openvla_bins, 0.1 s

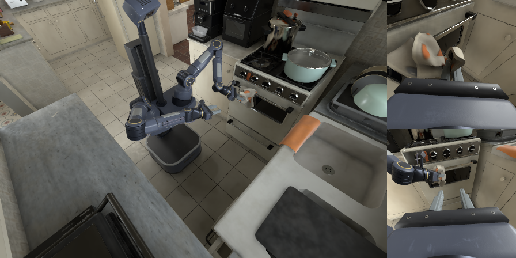R 153 -131 1127, 85 -22 47, 49 66 -57, 40. L 378 -231 1324, 90 36 25, -14 78 -62, 6. Camera 1665, -6 -63 -77

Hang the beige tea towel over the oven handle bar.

128 128 128 128 128 128 92 131 135 137 129 132 132 0
